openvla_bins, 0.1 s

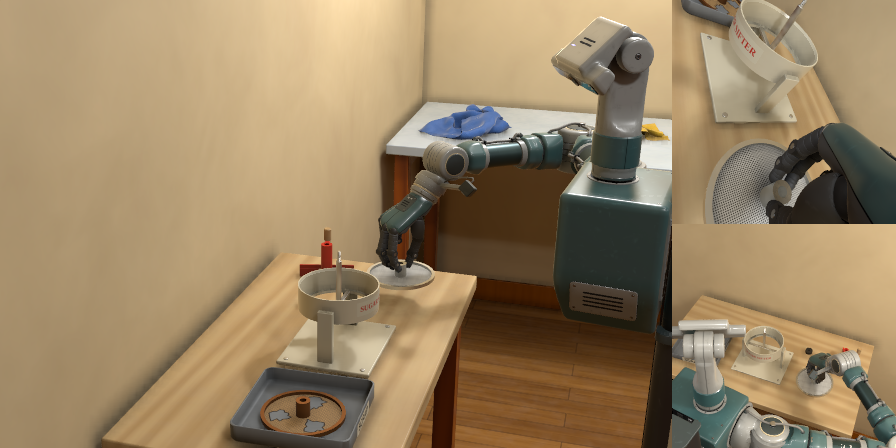R 130 78 1916, -2 94 35, -86 16 -48, 14, tips 15 32 123, 24 60 125, 6 62 125, -9 40 61, -21 40 55. Base. Camera 826, 0 -94 -35

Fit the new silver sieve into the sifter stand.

124 116 115 128 128 128 1 128 128 128 128 128 128 128 128 128 128 128 128 128 128 128 128 128 128
